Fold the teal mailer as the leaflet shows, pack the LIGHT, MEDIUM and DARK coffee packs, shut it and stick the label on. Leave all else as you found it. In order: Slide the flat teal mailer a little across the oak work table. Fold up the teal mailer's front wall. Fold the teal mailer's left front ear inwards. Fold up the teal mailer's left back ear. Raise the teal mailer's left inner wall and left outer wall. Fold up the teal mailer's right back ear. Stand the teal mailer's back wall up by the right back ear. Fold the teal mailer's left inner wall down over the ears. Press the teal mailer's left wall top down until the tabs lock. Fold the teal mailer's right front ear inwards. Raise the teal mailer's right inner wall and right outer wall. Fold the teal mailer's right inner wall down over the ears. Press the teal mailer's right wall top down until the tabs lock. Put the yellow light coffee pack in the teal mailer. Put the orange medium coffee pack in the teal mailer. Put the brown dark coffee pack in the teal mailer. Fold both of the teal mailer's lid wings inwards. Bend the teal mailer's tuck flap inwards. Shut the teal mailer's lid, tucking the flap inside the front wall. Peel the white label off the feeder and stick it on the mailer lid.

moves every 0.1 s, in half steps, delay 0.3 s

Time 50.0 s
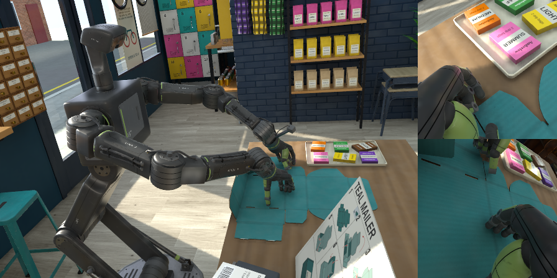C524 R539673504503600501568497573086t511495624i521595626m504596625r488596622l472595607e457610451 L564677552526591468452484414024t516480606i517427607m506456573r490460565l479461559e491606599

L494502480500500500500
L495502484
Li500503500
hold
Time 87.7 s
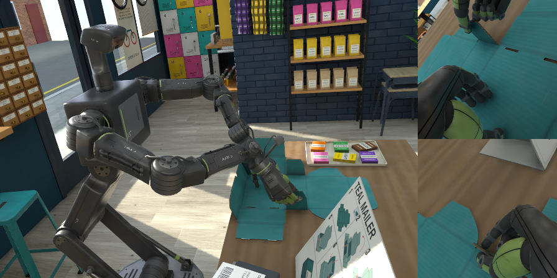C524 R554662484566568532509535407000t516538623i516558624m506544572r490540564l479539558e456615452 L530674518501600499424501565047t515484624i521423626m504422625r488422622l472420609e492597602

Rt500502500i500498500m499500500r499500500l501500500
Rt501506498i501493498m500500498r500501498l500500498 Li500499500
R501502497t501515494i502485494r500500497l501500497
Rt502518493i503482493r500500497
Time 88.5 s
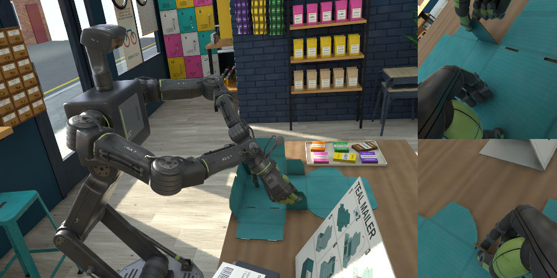C524 R554663483566568532509535407000t516541622i518555624m506544570r490540562l479539556e456615451 L530674518500600500424501565047t515484624i521423625m504422625r488422622l472420609e492597602

R503500501502498499500m500500497l500501498
R499500503m500500497r500501497l500501498
R490494506503498501500
R478488509504498502500m500501498r500501498l500501498
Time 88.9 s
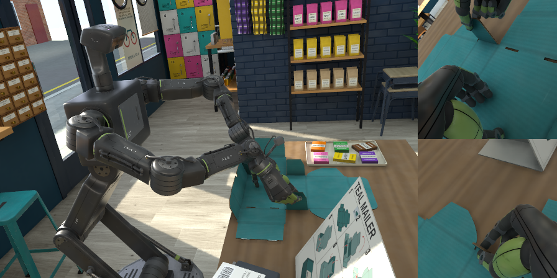C524 R554663483566568531509535407000t516541622i516555624m506544566r490541559l479540553e456615451 L530674518500600500424501565047t515484624i521422625m504422625r488422622l472420609e492597602

R469484510503498505500 Lt505490499
R465486512504498507500
R464490513503498508500e491490482
R462494514501498506500e492492484
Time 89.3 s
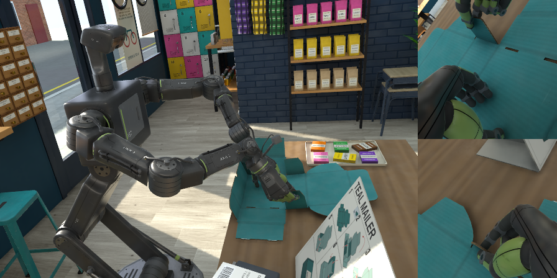C524 R551661483565569532509536407000t516541622i516555624m506544564r490542557l478541551e455615450 L530674518500600500424500565047t515484624i521423625m504422625r488422622l472420609e492597602

R460498516501500506500e493498488 Li500498500
R461502517501502509500e496498493
R462508519502502511500t504526487m500500499r499501500e499502498 Li500498501
R462512519503504512500 Lt505489500
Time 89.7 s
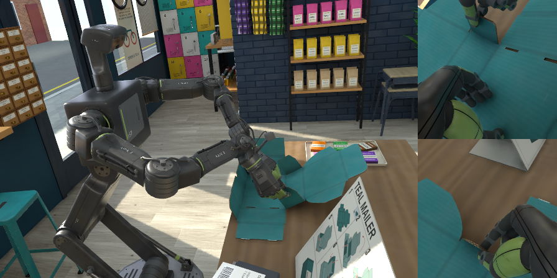C524 R544659485563571532507536407000t515541622i517554624m506545563r490542556l478541551e454613446 L530674518500600500424501565047t515485624i521423625m504422625r488422622l472420609e492597602

R464516518503504512500
R466520517503504512500 Li500497501
R467526516506504510500
R470530516509502511500 Li500497500
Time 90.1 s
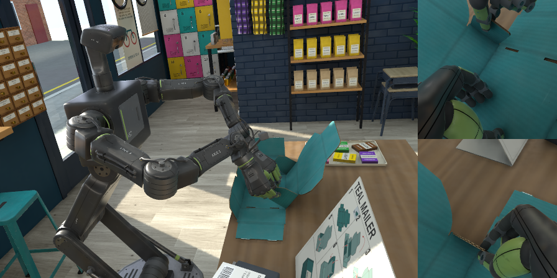C524 R536660487559575530501536407000t515541623i517554623m506545563r490543556l478541551e453614445 L530674518501600499424501565047t515484624i521423626m504422625r488422622l472420609e492597602

R474534514509502511500 Lt505489499
R478538514506502510500
R486532511505500508500t506527486i504476487 Lt505490499
R494520509
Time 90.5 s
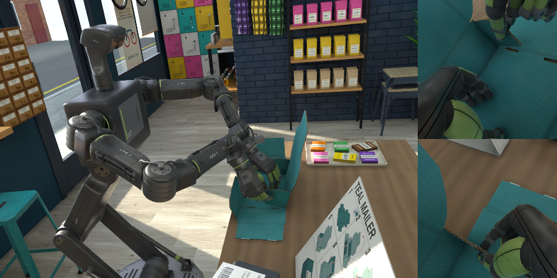C524 R531664489557577530495539408000t514540623i517554623m506545563r489543556l478541551e452616445 L530674518501600500424501565047t515484625i521422626m504422625r488422622l472420609e492597602

hold
hold
L497488502t505491500i500499500
Rt508527486 L494446501
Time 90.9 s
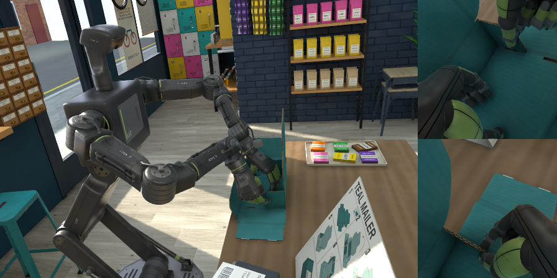C524 R529667489555578529493539408000t514540622i518553623m506545563r489543556l478541551e452618445 L529674518501600500424501565047t515483624i521422625m504422625r488422622l472420609e492597602

Re499504503 L494406499t500502500i500501500e498446520
L492392503t496508500i500502500e497434518
R495508503498498504500t508528486i503478489 L490390504t496509500e495434518
R498508504493498504500 L492398510498498501500t497508500i500499500m500498500r500497500l500497500
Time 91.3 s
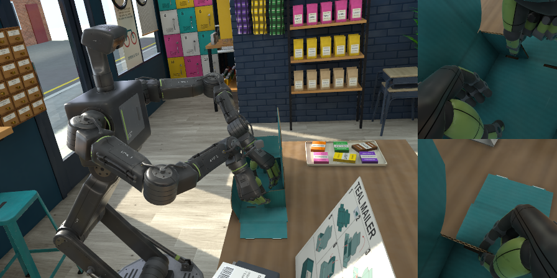C524 R529668490555578530493540409000t514540622i518552623m506545562r489543556l478541551e452618445 L529667518501600500424501565039t519475624i521420626m504422625r488422622l472420609e492595604

R498510504490498504500 L492422540490492504500
R498512504490500504500 L491452579480488506500t499506500i500495500m500496500r500495500l501496500
R499512503492500505500t509529485i504479489 L491466602475486506500l500497500
R499514503490500506500e511496514 L492468604476484508500t500505500i500495500m500495500r500495500l500495500e454504619
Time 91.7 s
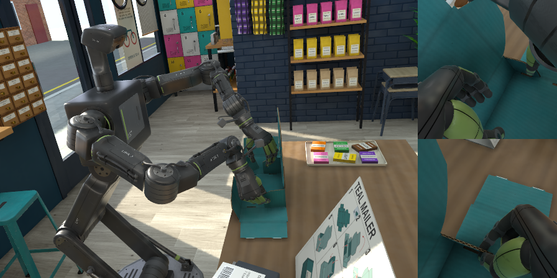C524 R529668490554580528494537407000t514540623i518552623m506545562r489543556l478541551e452617446 L527645519501600498423502564048t516484624i521421626m504421625r488421622l472419609e491581608

L492468600475484509500r500497500e444504611
R498514501i504480490 L491468598475484509500t500505500i500495500m500495500r500495500l500496500e435508607
L489470599476484508500l501499500
L490468601476484508500t500505500i500495500m500495500r500495500l501498500
